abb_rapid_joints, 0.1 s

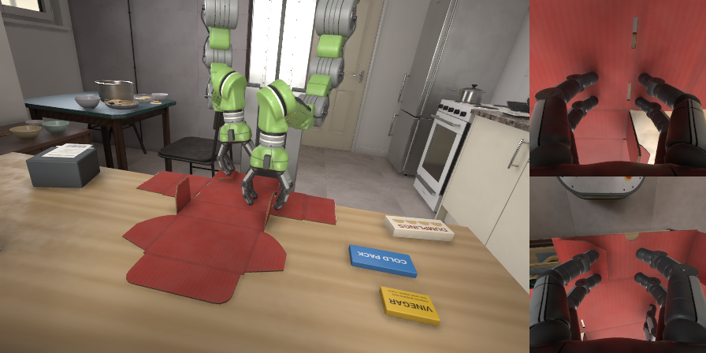R joints -25 -27 49 90 138 136 67, 363 -22 782, 0 17 -99, 0 99 17, 45, tips 18 -30 147, 18 31 147, -18 31 147, -18 -32 147. L joints -14 3 32 73 129 136 53, 503 89 768, 1 0 -100, 1 100 0, 50, tips 18 33 147, 18 -32 146, -18 -35 147, -18 33 147. Torso joints 663. Base. Camera 1121 180 1103, -91 -15 -40, -20 98 9
T_ROB_R: MoveAbsJ [-25.1,-27.5,48.5,89.7,138.4,135.7,67.0], vmax, fine, tool0;
T_ROB_R: g_MoveTo 45.4;
T_ROB_R: Set_thumb [18.4,-30.4,146.6];
T_ROB_R: Set_index [18.4,31.0,146.6];
T_ROB_R: Set_middle [-18.4,30.9,146.6];
T_ROB_R: Set_ring [-18.4,-31.5,146.6];
T_ROB_L: MoveAbsJ [-14.4,2.9,31.6,72.8,129.0,135.9,53.0], vmax, fine, tool0;
T_ROB_L: g_MoveTo 49.7;
T_ROB_L: Set_thumb [18.4,33.2,146.7];
T_ROB_L: Set_index [18.4,-32.5,146.4];
T_ROB_L: Set_middle [-18.4,-35.1,146.7];
T_ROB_L: Set_ring [-18.4,33.0,146.6];
Set_torso [662.6];
Set_base [0.0,0.0,0.0];

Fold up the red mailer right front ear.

T_ROB_R: MoveAbsJ [-25.2,-26.7,47.0,89.6,139.8,133.9,68.1], vmax, fine, tool0;
T_ROB_R: g_MoveTo 46.0;
T_ROB_R: Set_thumb [18.3,-30.5,146.1];
T_ROB_R: Set_index [18.4,30.9,146.7];
T_ROB_R: Set_middle [-18.4,30.9,146.5];
T_ROB_R: Set_ring [-18.4,-31.2,146.4];
T_ROB_L: MoveAbsJ [-14.5,3.0,30.3,72.5,129.9,134.3,54.2], vmax, fine, tool0;
T_ROB_L: g_MoveTo 54.4;
T_ROB_L: Set_thumb [18.4,33.1,147.0];
T_ROB_L: Set_index [18.4,-36.7,148.2];
T_ROB_L: Set_middle [-18.4,-34.6,147.1];
T_ROB_L: Set_ring [-18.4,34.3,147.4];
Set_base [0.1,0.0,0.0];
